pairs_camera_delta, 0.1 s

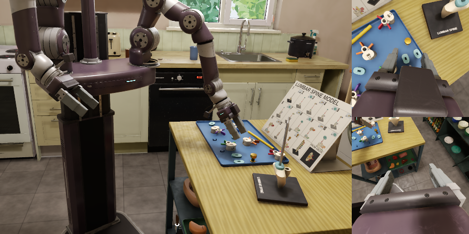R -271 -30 936, 74 66 11, -6 24 -97, 94. L 264 67 1257, 49 87 -1, -53 29 -79, 64. Base. Camera 627, 4 -93 -36

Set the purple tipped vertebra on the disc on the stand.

R: position x=+0 y=+0 z=+1 rotation rx=-0.1 ry=+0.0 rz=+0.1 | L: position x=-13 y=-14 z=+55 rotation rx=-0.2 ry=+4.0 rz=+1.5 | base forward=+0 left=+0 turn_left=+0.0
